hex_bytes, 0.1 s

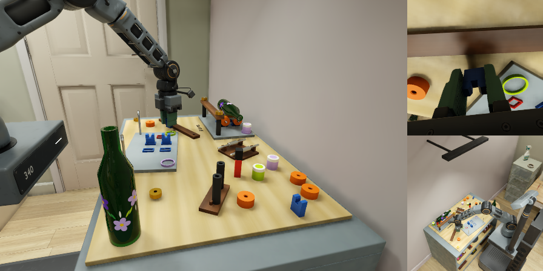R -129 268 813, 0 100 0, 72 0 -70, 26. Base. Camera 317, 0 37 93, 100 -1 0

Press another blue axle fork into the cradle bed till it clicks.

7A88667587FF80173FD43800800800
